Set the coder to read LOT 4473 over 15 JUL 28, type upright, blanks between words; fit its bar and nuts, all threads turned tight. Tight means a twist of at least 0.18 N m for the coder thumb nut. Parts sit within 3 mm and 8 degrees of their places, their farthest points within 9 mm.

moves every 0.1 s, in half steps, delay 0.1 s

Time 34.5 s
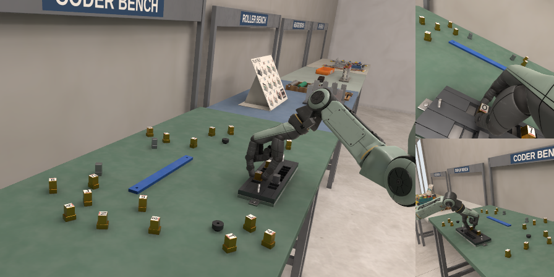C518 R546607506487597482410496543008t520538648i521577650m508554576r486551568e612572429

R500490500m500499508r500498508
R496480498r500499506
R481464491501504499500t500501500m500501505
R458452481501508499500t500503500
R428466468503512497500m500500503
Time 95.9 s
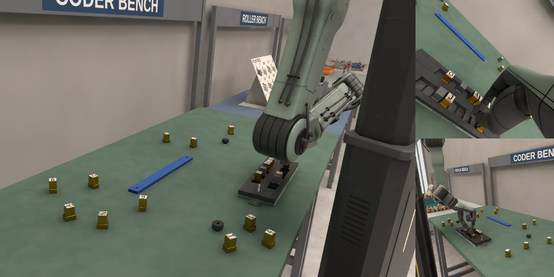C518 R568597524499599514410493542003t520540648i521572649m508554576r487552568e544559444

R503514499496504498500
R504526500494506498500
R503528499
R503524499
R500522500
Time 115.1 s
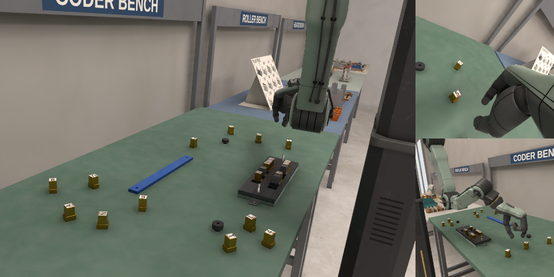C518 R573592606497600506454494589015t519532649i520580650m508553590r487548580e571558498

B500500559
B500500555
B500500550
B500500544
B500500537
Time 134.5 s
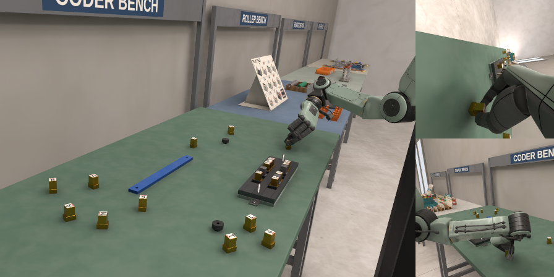C518 R587609598438578498495494400003t520540649i521573650m508552587r487548578e661559556

R500498500t501513496i502488496m500500496r500500497
R501492498t501511497i502490497m500500496r500500497
R501478498t501510497m500500496r500500497
R501464498m500500496r500501497
R499448491500504500500i501491497m500500496r500501497
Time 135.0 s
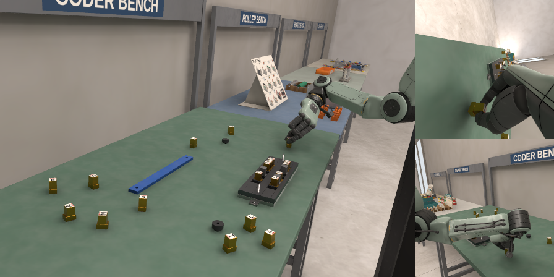C518 R587606598438579498495494400003t520540648i522572650m508553581r487548573e661559555

R494440479500510500500t501509498m500500496r500501497
R486456450500524500500i501492498m500501497r500501497
R476476422499538502500i501491498
R472490406499546502500i501492498m500501499r500501498
R472496401499548502500t501507498i501493498r500502499
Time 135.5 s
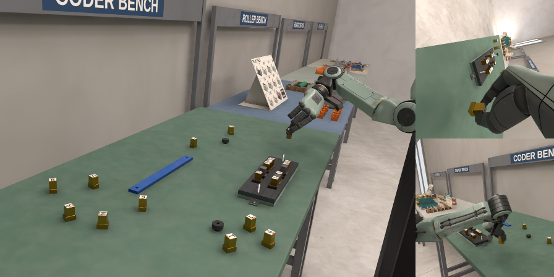C518 R583595586440579512473494404003t520540649i521573650m508553576r487550568e667563542

R474500408499546502500t501505498i501495498r500501500
R478500422499540504500t500504499i500496499m500500502r500500502
R479500431499534504500t500504499i500497499m500499504r500499503
R480500435499532502500t501507498i501493498r500499503
R482502442499530502500t501509498i501491498m500500501r499500500
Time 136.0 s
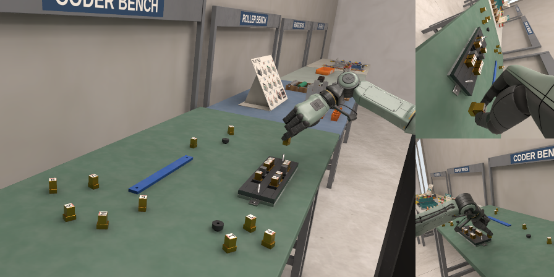C518 R576595564449579534438494422004t520540649i521573650m508553579r487551570e686564520

R483502447501526502500m500501498r500501498
R484500449501524502500
R484500449499524502500t501507498i501493498m500501498
R484500451499524502500t501505498i501495498
R484500451499524502500t500504499i500496499m500499501r500499501
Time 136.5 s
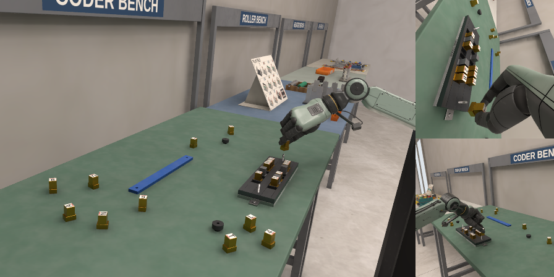C518 R572595550459579546420494440004t520540649i521573650m508554577r487552569e698562520

R484500451500522500500t500503499i500497499m500499504r500499503
R483500453500522500500t500506499i501495499r500499503
R484500451499524502500i501494498m500500502r500500501
R482500449499526502500
R481500446500526500500t500505499i500495499m500500499
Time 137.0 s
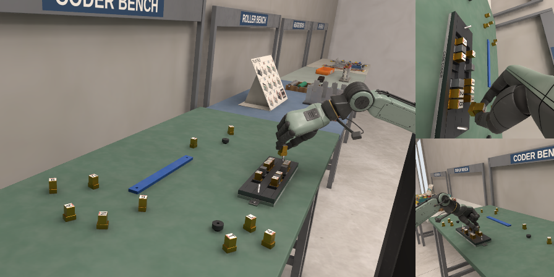C518 R568595537471578555409494460004t520540649i521573650m508553580r487551571e697563528

R481500446500528500500m499500500
R478498441498532499500t500505499m500500501r500499501
R474498429498536499500t500503499i501496499
R470500422500540500500i500497499m500500502r500499502
R470500420500542500500t500502499i500498499m500499503r500499503
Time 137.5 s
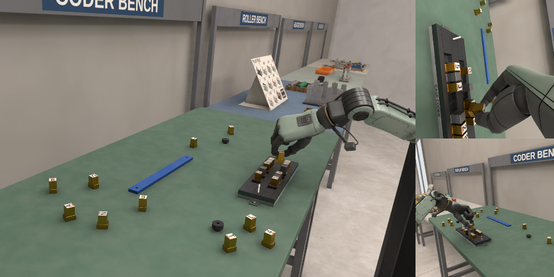C518 R562595520489579561401494490004t520539649i521573651m508553581r487550572e679564528

R471498418500542500500m500499503r500499503
R472498420498542499500m500500503r500500503
R472498427498540499500t500505499i501495499
R477504439498534499500t500508498i501492498m500501498r500501498
R481512452498526499500t501509498i502491498m500500496r500500497
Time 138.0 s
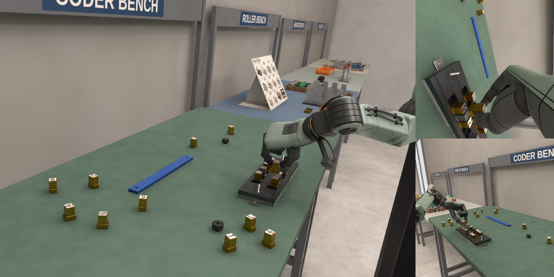C518 R556595499513578561405493529004t520540649i521573650m508553585r487549576e651559509

R488512469500516500500i501492498r500500497
Rt501507498i501493498m500500496r500501497
R501500498t500505498i500495498r500501497
Rt500504499i500496499
Rt500504499i500497499m500500501r500500501
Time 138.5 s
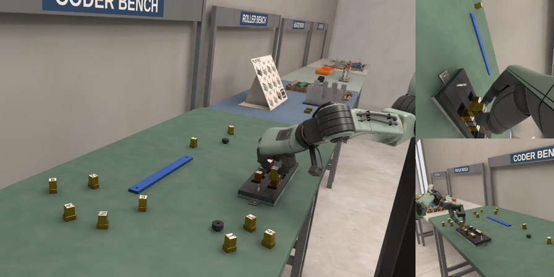C518 R554597493519578559408493539004t520539648i521572650m508553579r487550570e642555501

R501506502496500501500t501508498i501493498r500500501
R503518503489502503500m499500500r500500499
R503524503489502503500m500500498
R501524502r500501498
R502522501
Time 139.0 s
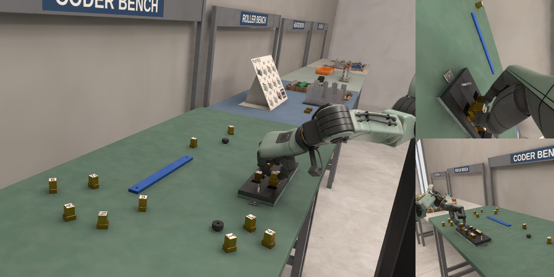C518 R554601493518582554408494540004t520540649i521572650m508553579r487550570e643556503

R500520500
R500518500t500504499i500497499
R500516500t500499500i500499500r500499500
R500510500i500501500
hold
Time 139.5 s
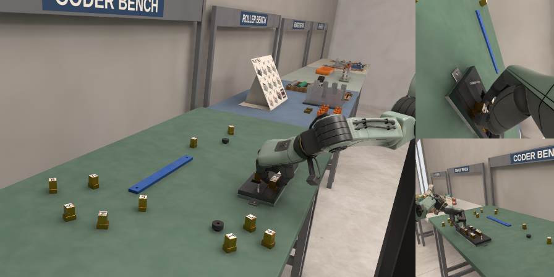C518 R554606493518582554408494540005t520539649i521573650m508553578r487551569e644556504

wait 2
Rt500499500i500501500
R500498500t500495500i499505500m500500501r500500501
Rt500493500i499506500m500501504r500499505
R502496501t500496500i499504500m500500505r500499507
R502490501r500499507
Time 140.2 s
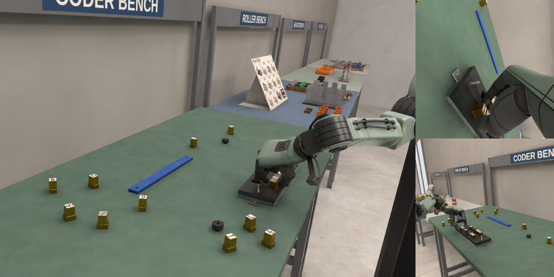C518 R554606493518582554408494540014t520533649i520579650m509553580r487550572e644556504

R499480498m500498505r500499505
R493464483495504503500m499498505r500499503
R485456466488508507500r500500502
R474468442480516511500m500500503
R464484420473520513500m500501502r500500501
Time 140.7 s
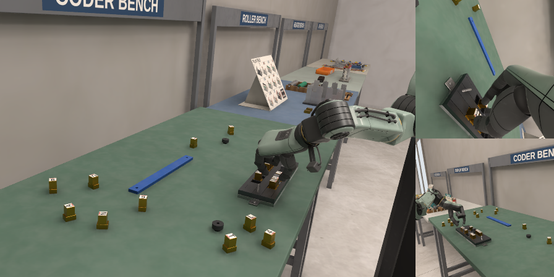C518 R552598488517586547411493544013t520533649i520580650m508551587r487548579e642555502

R458492406469524518500
R457496401469524520500m500501501
R460498404470524522500m500501501
R463498409472524523500
R469500417475520522500
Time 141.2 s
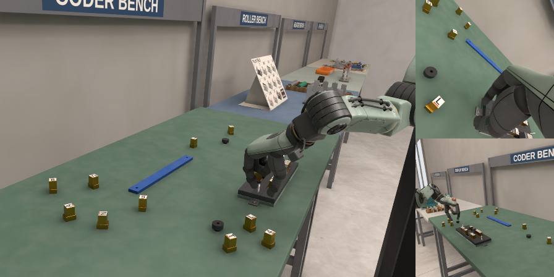C518 R541598461508598519424494565014t520533649i520580650m508552589r487548580e630544489

R472504429480516519500
R480520448485512514500
R487530469491508510500
R493522488
hold
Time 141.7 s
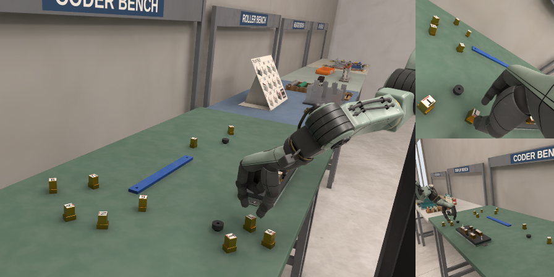C518 R534602445496600505434494575014t520533649i520580650m508552589r487548580e624535480

hold
R502500501
R502504501t500502500i501497500
R502518501t500505500i501494500
R502532501499498502500i501494500
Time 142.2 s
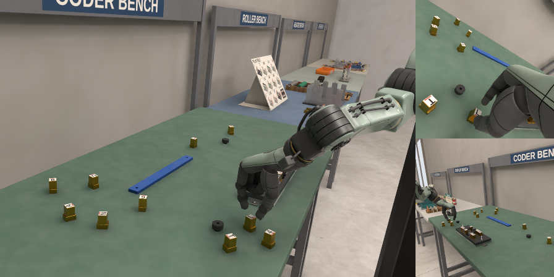C518 R534603445496600504434494575012t520534649i521578650m508552589r487548580e624535479

R500532500t499504500i500495500
R500522500t499500500i500498500
R500510500t500505499i501494498m500500499r500500499
Rt501510497i502489496m500500496r500500496
Rt501514496i502486495
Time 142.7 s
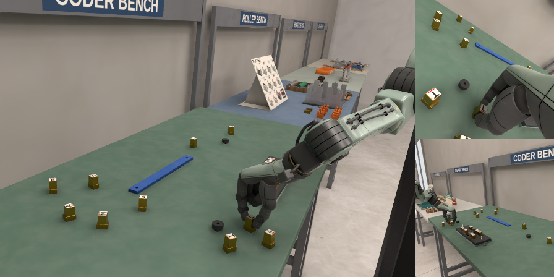C518 R534609445495600504433494574004t519538648i522572650m508552589r487548579e623534479

Rt502515496i502486496m500500496r500500496
R500498500i502486495m500500496r500500497
R500492500t502515495m500500496r500500497
R500478500t502513496i502487496m500500496r500501497
R499462502t502512497i502489497m500500496r500501497
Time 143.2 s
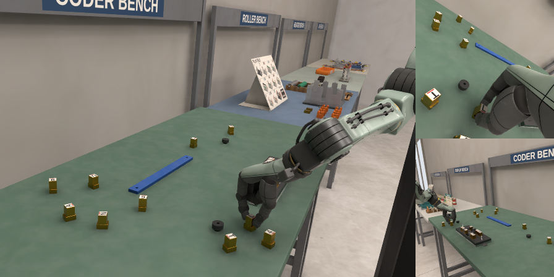C518 R534608445495600504433494574003t519539648i521571650m508553582r487548573e623535479

R501444511500498500500t502511497m500500496r500501497
R506436523500496500500t501510497i501490497m500500497r500501497
R509456547501492498500t501509497i501491497m500501497
R511480568501486498500t501507498i501493498r500501498
R513492579500484500500i501494498r500502498
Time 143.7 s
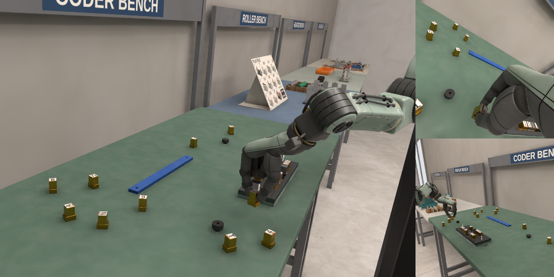C518 R536595452495600504430494571004t519539648i521571650m508553577r487550569e628541485

R516496591500482500500
R517500601500480500500i501493498
R519502608502478501500t501509498i501492498
R520500613502478501500i501491497
R520500606500480500500
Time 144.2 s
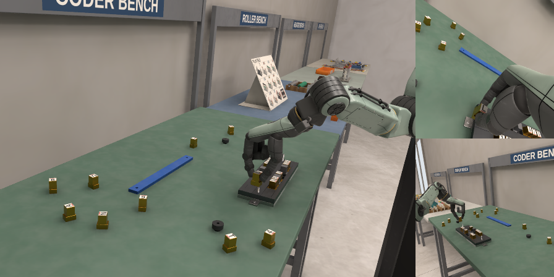C518 R540595480495600503417494556004t519539648i521571650m508554576r487552567e642556506

R517500593500482500500
R513506575502486501500i501492498
R508516555502490501500
R505514531500494500500
Rt501508498i501492498
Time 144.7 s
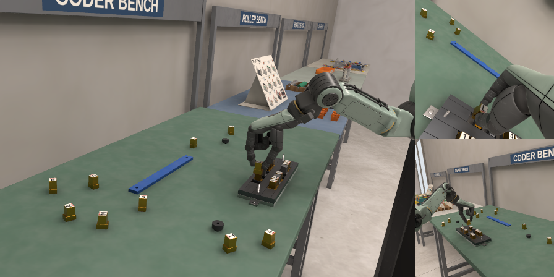C518 R544597501495600502410494543004t519539648i521571650m508554576r487552567e654562519

Rt501507498i501493498
R501500498502500501500t501506498i501494498r500499501
Rt501505499i501495499m500500501r500499502
R500500500t501505499i501496499m500500502r500499503
R499508502499502502500t501506498i501494498m500500503
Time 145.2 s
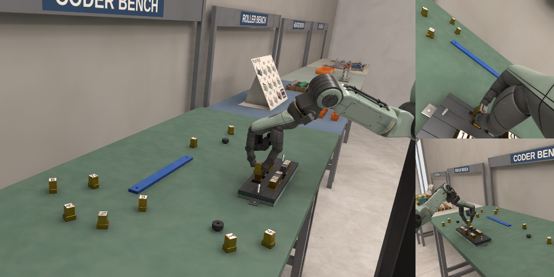C518 R544597501494600502410494543005t519539648i521572650m508554576r487551568e655562520

R499520502499506504500t501505499i501495498
R499528502499506504500
R500526500t501507498i501493498
R500522500t501511497i501490497m500500499r500500499
R500520500t501510497i501491497m500500498
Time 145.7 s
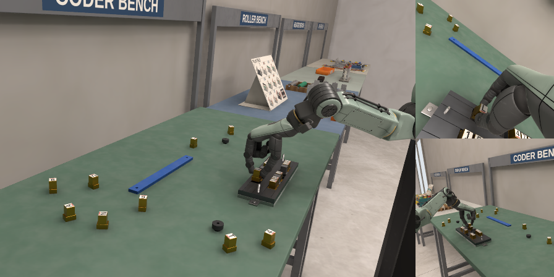C518 R544603501492600502411492546004t520539648i522571650m508554579r487551570e657562520

R500516500t500504499i500496499m500500499
R500514500t500499500i501500500m500500501r500500501
R500508500i500501500r500500501
R500502500
hold
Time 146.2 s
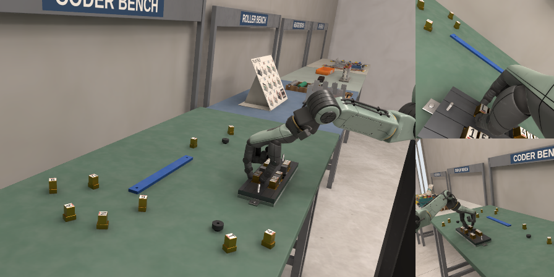C518 R544606502492600502411492546006t519538648i522573650m508554579r487551570e657562520

hold
R500500500t500497500i500502499
Rt500493500i499506499m500500502r500499501
R500498500t500492501i499507500r500498505
R500496500t501493501i499505501m500497505r500499506
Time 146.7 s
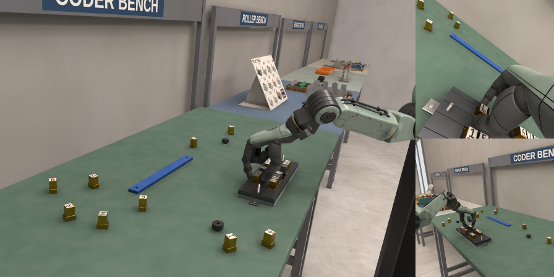C518 R544606502492600502411492546012t519534648i521577649m508554580r487550571e657562520

R500490500t500497501m500498505r500499506
R501480496t500501500m500499505r500499505
R500464479t500503500i500499500
R498456458500504500500m499500503
R498468426501506498500m499500503
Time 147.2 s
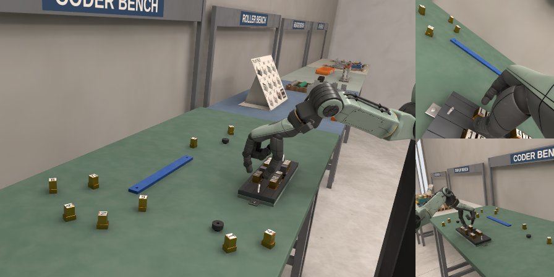C518 R544600498492600502412492546015t520532649i521580650m508552586r487548579e657562519

R498488397501508498500
R496498382501510498500m500501502
R498500378501510498500
R498498378501510498500
R497498380501510498500
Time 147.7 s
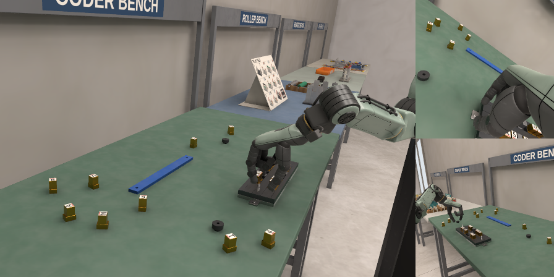C518 R543598469493600503416492554014t520532649i521580650m508552590r487548579e646557506

R496500382499510498500
R497500386499510498500
R498500397498508499500
R500504410498506499500
R499518435498504499500
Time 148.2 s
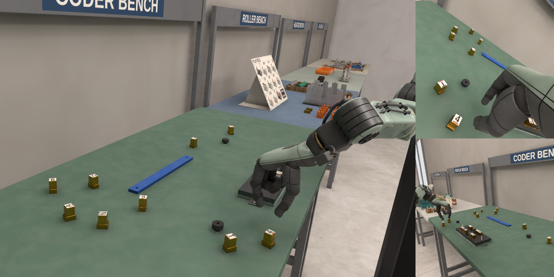C518 R543598436495600504422493562014t520532649i521580650m508552590r487548579e632541480

R498528460498504499500
R499522483
R499508496
hold
hold
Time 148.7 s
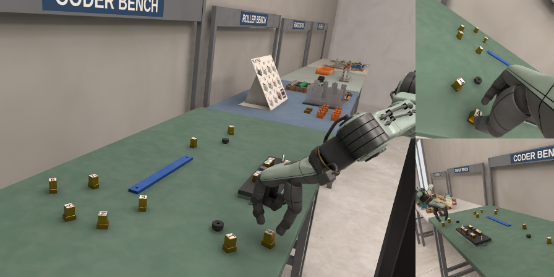C518 R543603430495600504423494564014t520532649i521580650m508552590r487548579e629536475

hold
R500500500
R502510501t500505500i500496500
R504526501t500506500i500495500
R502532499502500501500t500506500i501494500
R501526498t500502499i500498499
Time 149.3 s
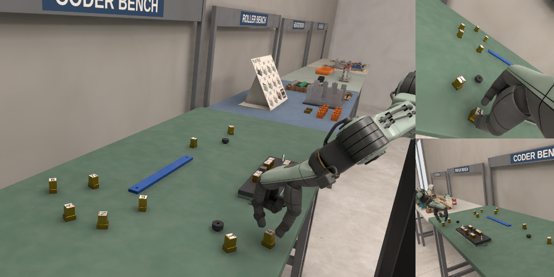C518 R543605430495600503423494563009t520536649i521577650m508552590r487548579e629536475

R500516500t500507498i501493498m500500498r500500499
Rt500502499i500498499m500500499r500500501
Rt500507498i501493498m500500498r500500499
R500502500t501513497i502488497m500500496r500500496
R500500500t501516495i502485495r500500496
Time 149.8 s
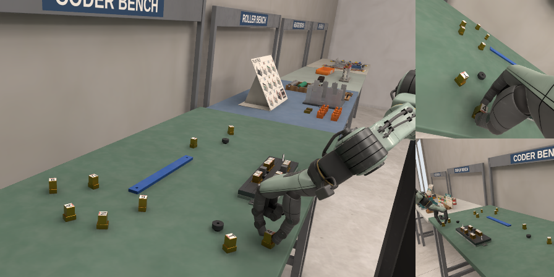C518 R543609430495600504423493563004t520540648i521573649m508553589r487548579e629535474

R500498500m500500496r500500496
R500488500m500500496r500500497
R500472500m500500496r500500497
R501454504m500500496r500501497
R501440511m500500496r500501497
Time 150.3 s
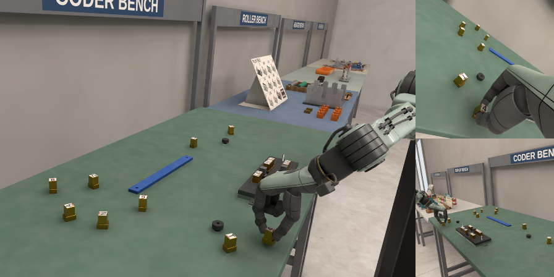C518 R543606430495600504423493563002t519541648i521572649m508553582r487548573e629536475

R503444530500498500500
R506466556501496498500t502515495m500500497r500501497
R508484578501494498500
R510492597500492500500m500501498r500501498
R512498610500492500500
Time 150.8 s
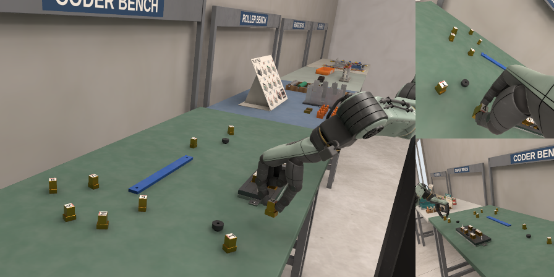C518 R544595442495600504421494561002t520541648i521572649m508553577r487550569e635545485

R514502617502492501500r499502499
R514500619502490501500
R512500619502490501500
R512500617500492500500
R514502617500492500500
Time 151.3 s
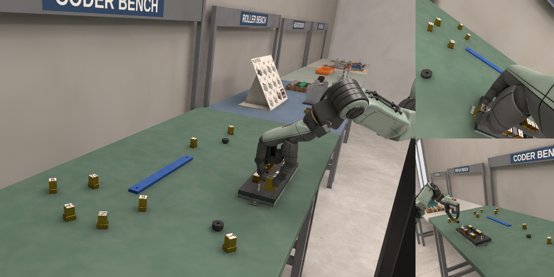C518 R548594474495600503416494553003t520541648i521572649m508554576r486552567e648558507

R512500617502492501500
R512500612502492501500
R513500607502492501500
R512500598502492501500
R508500584502494501500
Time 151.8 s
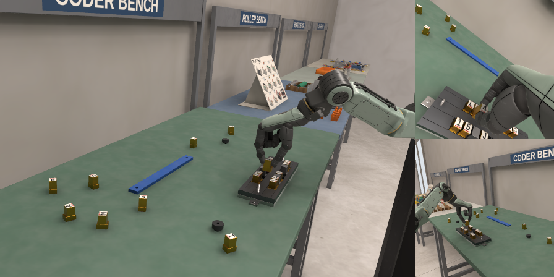C518 R551595505495600503412494546003t520541648i521572649m508554576r486552567e661563522

R507508565500496500500
R505516544500498500500
R503512524502498501500
hold
hold
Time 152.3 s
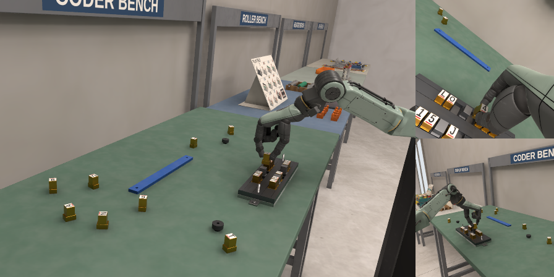C518 R553597521494600502410494542003t520541648i521572649m508554576r486552567e667564526

hold
R500512500500504500500
R498524499500506500500
R499528498500504500500
R501526498
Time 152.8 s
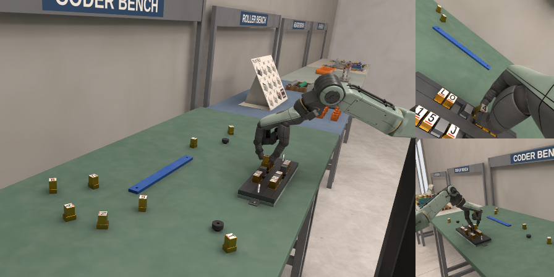C518 R553600521494600503410494544003t520541648i521572649m508554576r486552567e668564526

R502522501
R502518501t502511497i502489497
R500514500t501504499i501496499
R500512500t500501500i500499500
R500508500t500501500i500499500
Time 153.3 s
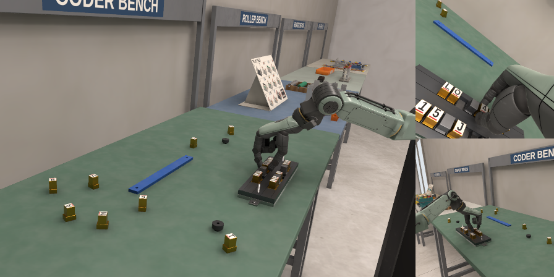C518 R553606521494600503411494545004t520540648i522573650m508554576r486552567e669564526

Rt500501500
hold
Ri500498499
Rt500501499i500499499
R500500500t500497499i499503499
R500498500t500496499i499505499
